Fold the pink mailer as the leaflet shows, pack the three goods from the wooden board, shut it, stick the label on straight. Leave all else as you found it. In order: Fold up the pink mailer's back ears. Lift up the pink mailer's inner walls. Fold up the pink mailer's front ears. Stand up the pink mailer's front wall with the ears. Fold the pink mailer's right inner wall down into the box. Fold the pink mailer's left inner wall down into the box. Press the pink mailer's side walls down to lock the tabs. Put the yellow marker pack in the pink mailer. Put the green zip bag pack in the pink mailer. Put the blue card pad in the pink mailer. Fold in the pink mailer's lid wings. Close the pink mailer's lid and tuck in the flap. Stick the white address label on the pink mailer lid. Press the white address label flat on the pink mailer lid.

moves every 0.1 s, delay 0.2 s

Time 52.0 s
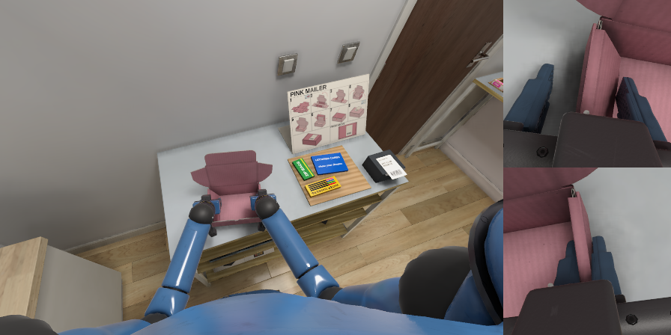C556 R508712357493580559599500511013e549650253 L456712351494581559599500511053e445650239 E492556

L499500501500500500469
hold
L500500500
hold
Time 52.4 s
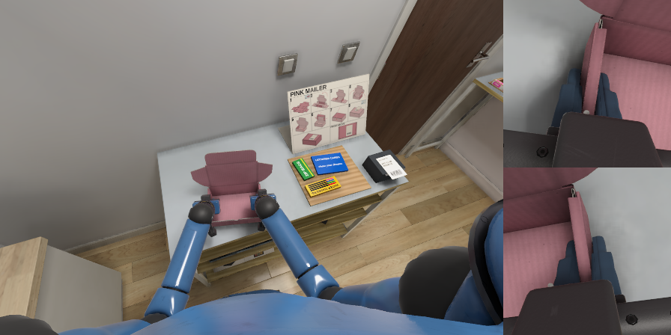C556 R508712357493580559599500511013e549650253 L456712351494581559599499511013e445650240 E492556

hold
R500502500499500500508 L500500500500500500508
hold
R500504500 L500502500
R500506500 L500504500
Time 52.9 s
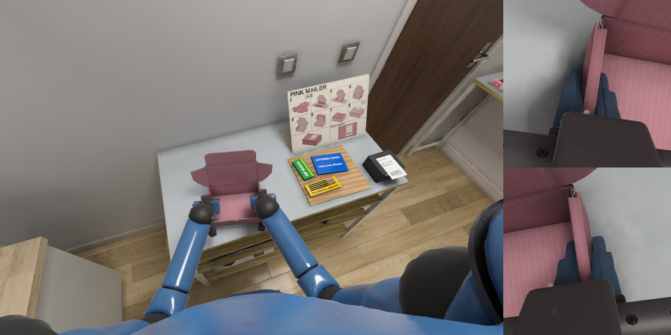C556 R508712357493580559599500511013e549650253 L456712351493581559599500511013e445650240 E492556

R500509500 L500507500
R500512500 L500511500
R500515500 L500514500
R500516500 L500515500
